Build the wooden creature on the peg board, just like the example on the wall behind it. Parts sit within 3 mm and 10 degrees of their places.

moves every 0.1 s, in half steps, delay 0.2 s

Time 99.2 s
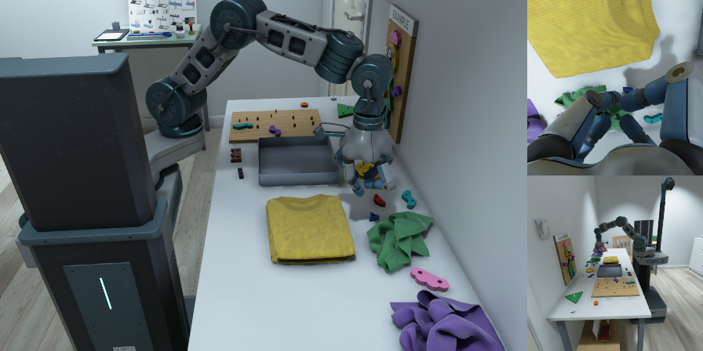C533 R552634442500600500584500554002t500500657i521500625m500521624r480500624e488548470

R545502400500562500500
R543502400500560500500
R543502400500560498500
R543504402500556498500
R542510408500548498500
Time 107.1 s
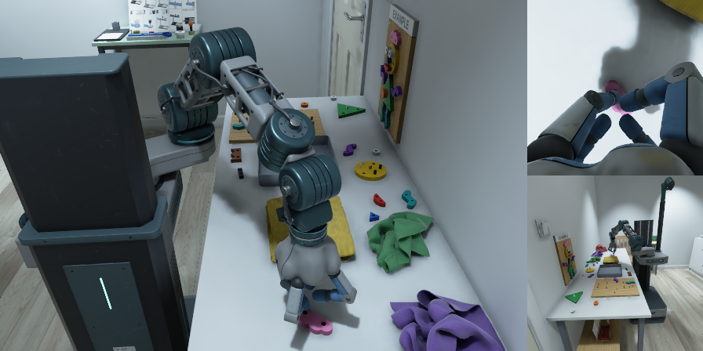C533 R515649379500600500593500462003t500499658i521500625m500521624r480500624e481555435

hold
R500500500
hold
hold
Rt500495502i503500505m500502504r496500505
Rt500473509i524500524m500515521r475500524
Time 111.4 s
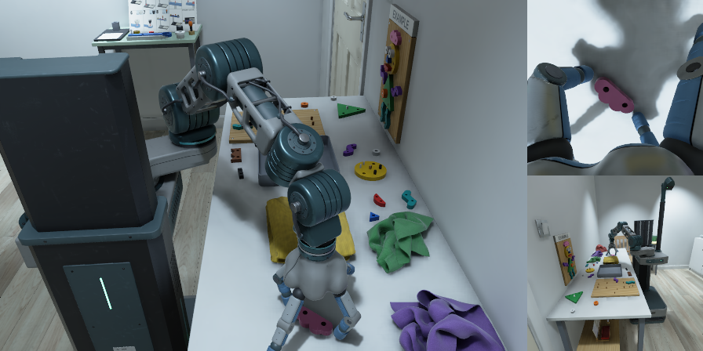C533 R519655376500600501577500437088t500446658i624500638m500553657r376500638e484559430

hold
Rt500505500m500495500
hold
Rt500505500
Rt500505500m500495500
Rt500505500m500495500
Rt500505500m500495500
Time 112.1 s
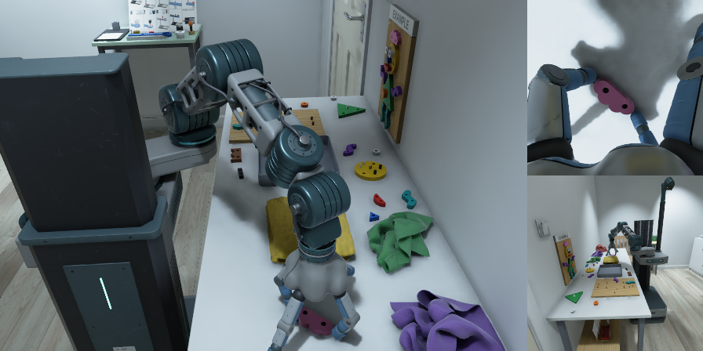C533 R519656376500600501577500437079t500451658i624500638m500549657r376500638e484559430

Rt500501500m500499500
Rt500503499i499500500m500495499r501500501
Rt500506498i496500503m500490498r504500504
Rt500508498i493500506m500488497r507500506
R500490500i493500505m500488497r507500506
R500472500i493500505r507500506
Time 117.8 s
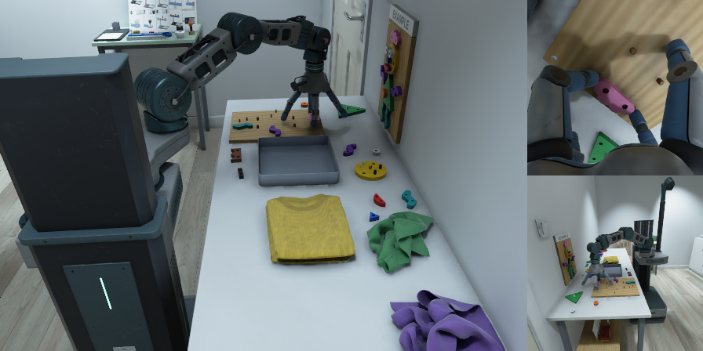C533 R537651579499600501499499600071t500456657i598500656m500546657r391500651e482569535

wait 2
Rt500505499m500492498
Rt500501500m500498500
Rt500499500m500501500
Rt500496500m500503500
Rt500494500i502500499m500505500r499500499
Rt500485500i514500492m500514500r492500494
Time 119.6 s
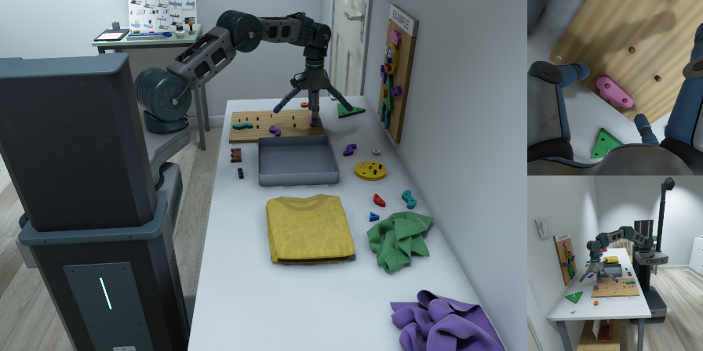C533 R537647579500600501501499600100t500440657i623500638m500559657r377500639e482568534

R542470404500546500500
R547484393500554500500
R546496391500558500500
R546500391500560500500
R548500391498562500500
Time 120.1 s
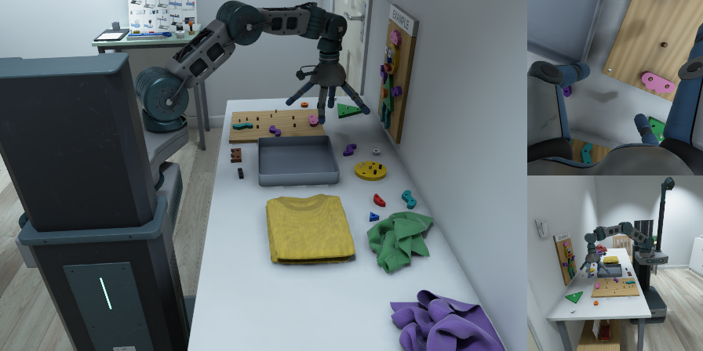C533 R547638557500600501540499592100t500440657i624500638m500559657r376500638e483560525

R547500393498562502500
R547500393500562502500
R548500391500562500500
R548502391500558500500e530516449
R547510393500552500500e530520449
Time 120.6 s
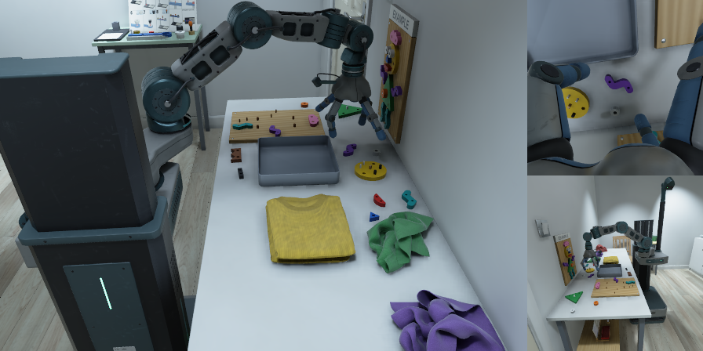C533 R559638528500600500583500556100t500440657i624500638m500559657r376500638e490559511

R541520402500544500500
R531534425498534500500
R522544452498524500500
R510540479500512498500
R503526494500506498500
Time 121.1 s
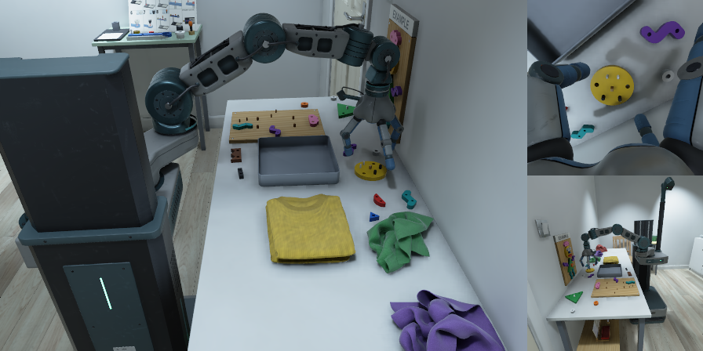C533 R569643504499600500598501518100t500440657i624500638m500559657r376500638e499563499

R500512500
hold
hold
hold
R498508500
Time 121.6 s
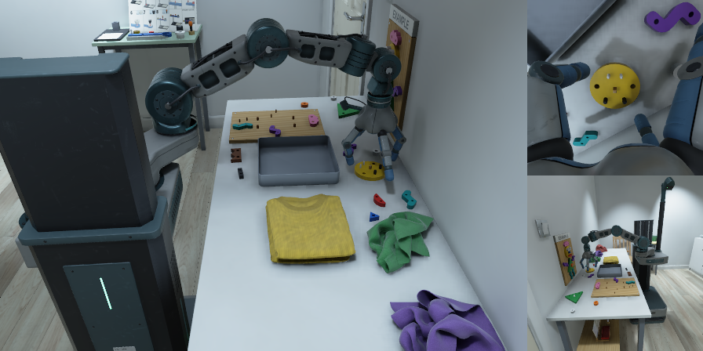C533 R570648502500600500599500514100t500440657i624500638m500559657r376500638e500566497

R498518500
R500528500
R500530500500498500500
R500526500
R500518500
R500510500
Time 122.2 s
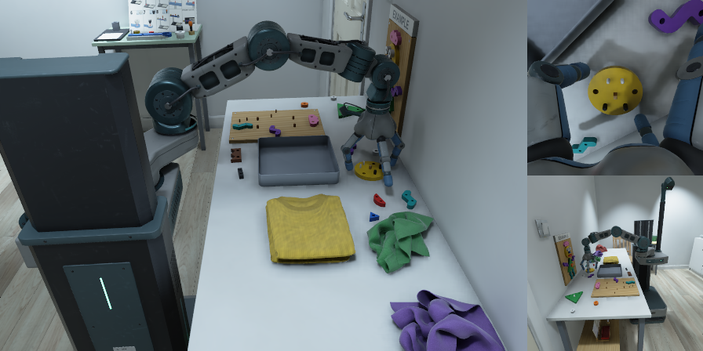C533 R570653503500600500599500514100t500440657i624500638m500559657r376500638e501568498

hold
hold
hold
R500500500t500505500m500495500
hold
Rt500505500m500495500
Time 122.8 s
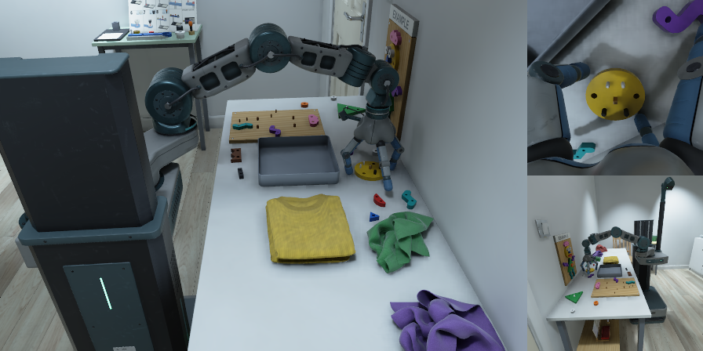C533 R570656502500600500599500515100t500440657i624500638m500559657r376500638e502569498

Rt500505500m500495500
Rt500505500m500495500
Rt500505500m500495500
Rt500501500m500499500
Rt500504499i499500501m500493499r501500501
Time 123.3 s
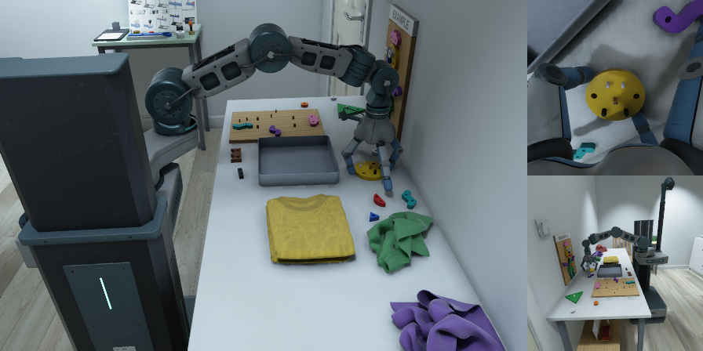C533 R570656502500600500599500515086t500448658i624500638m500553658r376500638e502569498

Rt500508499i496500504m500487498r505500505
Rt500511498i493500506m500482497r507500506
R500488500i493500506m500483497
R500470500t500511498i493500506m500482497r507500505
R493450511500496500500i493500505r507500505
R482432526500492500500i493500505r507500505
R466430551500486500500i493500505r507500505
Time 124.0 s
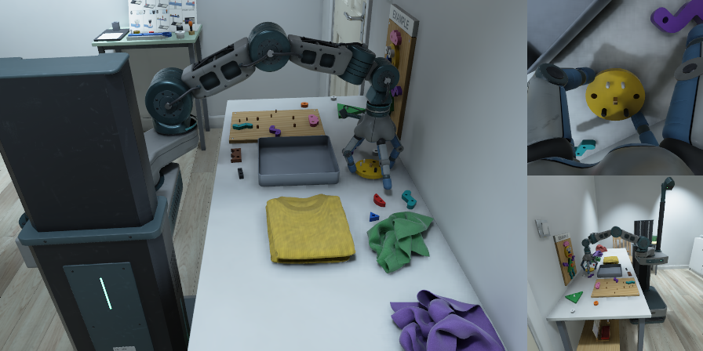C533 R570652503500600500599500515083t500450657i616500645m500551657r385500645e500566498

R451444577500482500500i493500505r507500505
R439464598500478502500i493500504r507500504
R433480608500474502500i497500502r507500504
R430492611500472500500
R430498613500470500500i498500501r505500502
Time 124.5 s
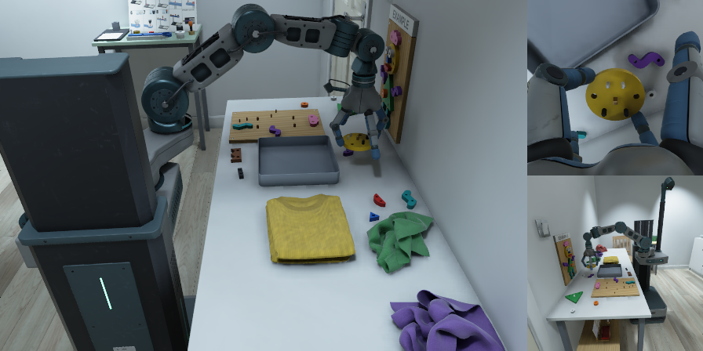C533 R559638521500600500595500530083t500450657i606500652m500551657r395500652e488557508

R430500613500470500500i499500500r504500502e451500557
R430500611500470502500
R428500611500472502500i498500501r503500501
R430500613500472500500i496500502
R432504611500474500500
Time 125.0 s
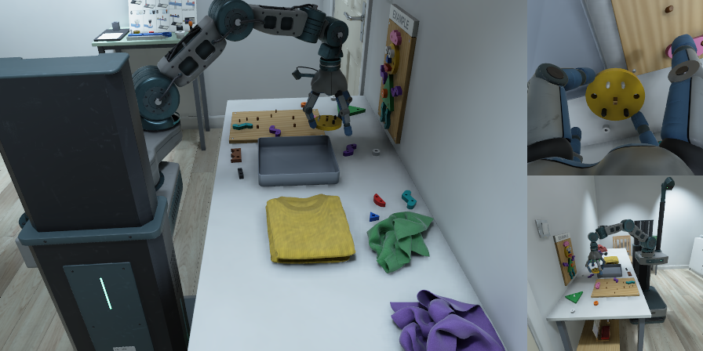C533 R542638547500600500585500552083t500450657i604500653m500551657r401500655e477556520

R433512604500476500500
R446524587500482500500i497500501
R460538564502488500500
R477542536502492500500i497500501
R491536515
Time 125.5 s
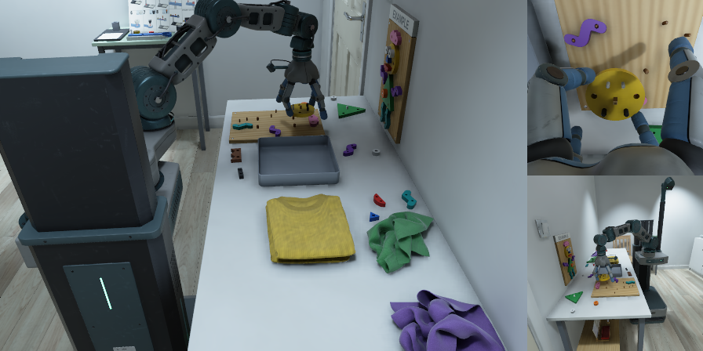C533 R525640575500600500572500570083t500450657i600500655m500551657r403500656e469558533

R498522504
hold
hold
hold
R500500500
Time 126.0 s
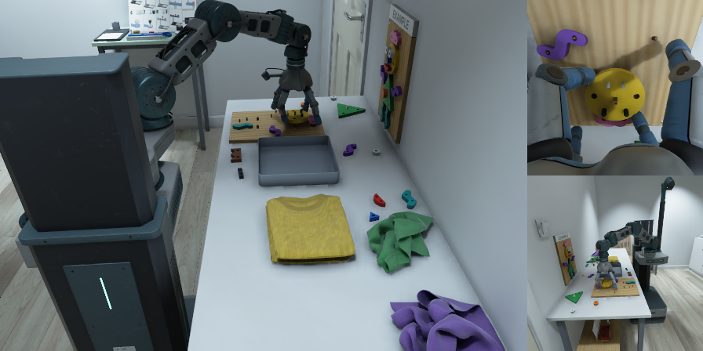C533 R522648579500600500569500572083t500450657i598500655m500551657r403500656e468561536

hold
R500502500
R498504500
R498508500
R500510500
R500510498
R500510498
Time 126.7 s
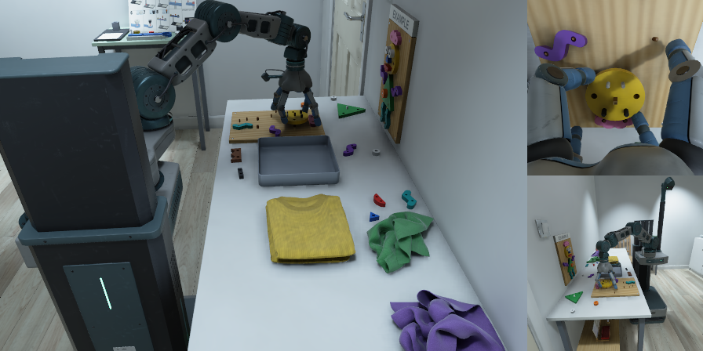C533 R522649580500600500569500572083t500450657i598500656m500551657r403500656e468561536

R500510500
R500512500
R500508500
R500504500
hold
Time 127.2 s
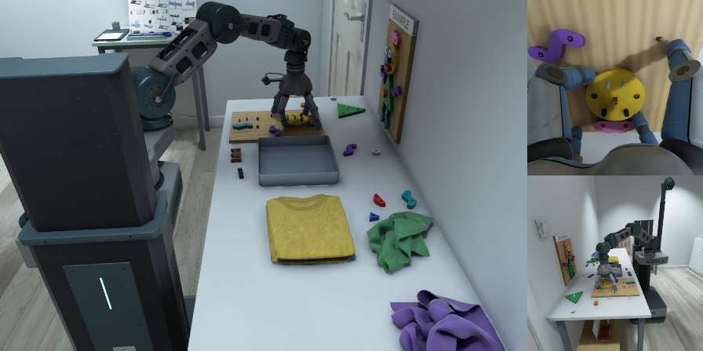C533 R522652579500600500569500572083t500450657i598500656m500551658r403500656e469563536

hold
Rm500483496
Rt500505500m500492499
Rt500499500m500501500
Rt500498500m500502500
Rt500496500m500504500
Rt500494500i509500496m500505500r491500496
Ri515500492m500505500r482500490
Ri515500491m500503500r484500491
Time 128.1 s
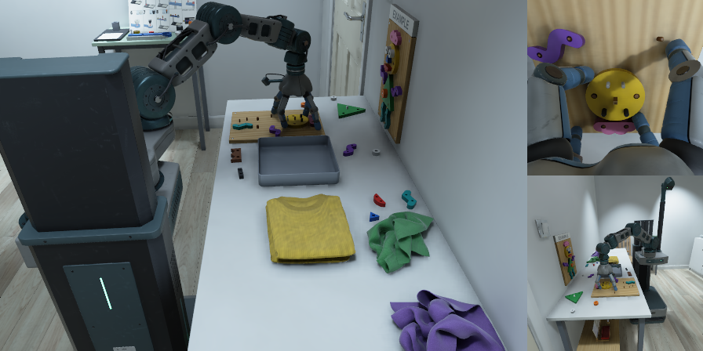C533 R522652579500600500569500572089t500447657i598500655m500554658r403500656e469563537

Ri517500488m500501500r486500490
R500492500i513500490r488500490
R500478500i510500492r490500492
R500472500i506500495r494500495
R500474500r497500498
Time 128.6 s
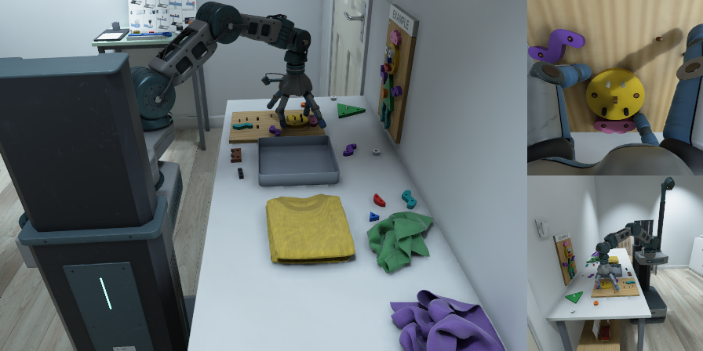C533 R522650579500600500569500572096t500442657i621500641m500558658r380500641e469562536

R498484500r498500499
hold
hold
hold
R503484492t500507500m500493500
R506470479500504500500t500512500m500488500
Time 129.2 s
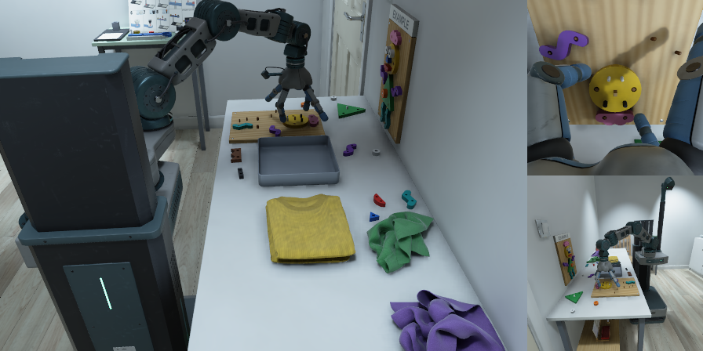C533 R522647579500600500569500572096t500442657i624500638m500558658r376500638e468560536

R516466450500510500500t500512500m500488500
R523472424500514500500t500512500m500488500
R531482399500518500500t500512500m500488500
R534492385498522500500t500512500m500487500e503476449
R535498378498526500500t500501500m500497499e507484449
